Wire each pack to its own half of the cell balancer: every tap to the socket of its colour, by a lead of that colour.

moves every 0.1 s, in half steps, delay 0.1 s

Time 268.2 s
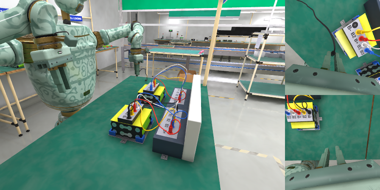C524 R433547364515599498487500401020e366521334 L488569486507600503540500408012e482500556

L534490503509524474500
L535492501508524472500
L534494500505524472500
L533494498505524472500
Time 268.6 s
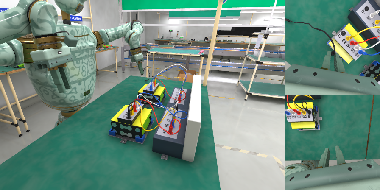C524 R433547364515599498487500401020e366521334 L496567487529596506522500402012e483498554

L536494499504524473500
L536496499502526472500
L537498500501524473500
L540500497501524473500
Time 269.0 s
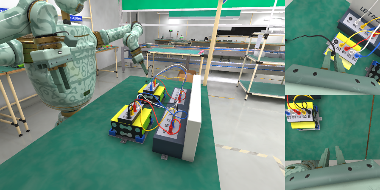C524 R433547364515599498487500401020e366521334 L504566486548587501503500400012e483500555

L544506496499524477500
L546514495497520481500
L541522496497514487500
L532530494499508493500
